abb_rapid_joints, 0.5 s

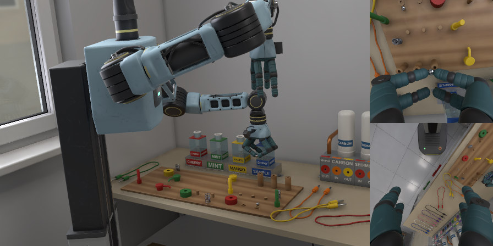R joints 109 21 -88 98 109 -97 -12, 411 -17 1257, 0 0 -100, 0 100 0, 112, tips 19 -66 131, 19 66 131, -19 66 131, -19 -66 131. L joints 12 45 -16 93 46 -92 -27, 441 374 927, 0 0 -100, -76 65 0, 8, tips 19 11 109, 19 -13 109, -19 -10 108, -19 10 108. Torso joints 856. Base. Camera 234 -1265 1482, -4 97 -24, 100 2 -8
T_ROB_R: MoveAbsJ [109.3,20.9,-87.6,97.6,109.2,-96.6,-11.8], vmax, fine, tool0;
T_ROB_R: g_MoveTo 111.7;
T_ROB_R: Set_thumb [18.6,-65.8,131.2];
T_ROB_R: Set_index [18.6,65.7,131.2];
T_ROB_R: Set_middle [-18.6,65.7,131.2];
T_ROB_R: Set_ring [-18.6,-65.7,131.2];
T_ROB_L: MoveAbsJ [11.7,45.0,-16.0,93.3,45.9,-92.3,-26.8], vmax, fine, tool0;
T_ROB_L: g_MoveTo 7.6;
T_ROB_L: Set_thumb [18.6,11.2,108.8];
T_ROB_L: Set_index [18.6,-12.5,109.2];
T_ROB_L: Set_middle [-18.6,-9.6,107.8];
T_ROB_L: Set_ring [-18.6,10.2,107.6];
Set_torso [856.3];
Set_base [0.0,0.0,0.0];

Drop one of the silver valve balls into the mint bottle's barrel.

T_ROB_R: MoveAbsJ [109.4,21.0,-87.6,97.8,109.2,-96.6,-11.7], vmax, fine, tool0;
T_ROB_L: MoveAbsJ [35.4,47.2,-17.0,73.6,49.0,-101.9,-41.5], vmax, fine, tool0;
T_ROB_L: g_MoveTo 0.0;
T_ROB_L: Set_thumb [18.6,9.5,107.9];
T_ROB_L: Set_index [18.6,-9.8,107.8];
T_ROB_L: Set_middle [-18.6,-9.5,107.8];
T_ROB_L: Set_ring [-18.6,9.8,107.4];
Set_base [-0.1,0.0,0.0];
